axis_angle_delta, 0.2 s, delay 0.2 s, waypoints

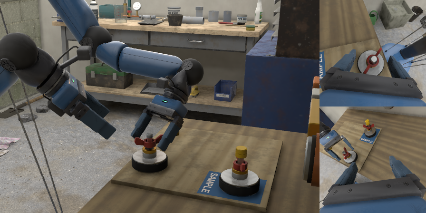R 478 -273 1018, 63 35 -69, 44 -89 -5, 94. L 520 -52 890, -38 -60 -71, -84 54 0, 94. Camera 781 -1081 1331, -21 93 -31, 98 22 0

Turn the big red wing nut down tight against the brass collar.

right position: 0.1 0.0 0.0
left position: 0.0 0.0 -0.1; rotation: 0.84 -0.53 0.08 6.8
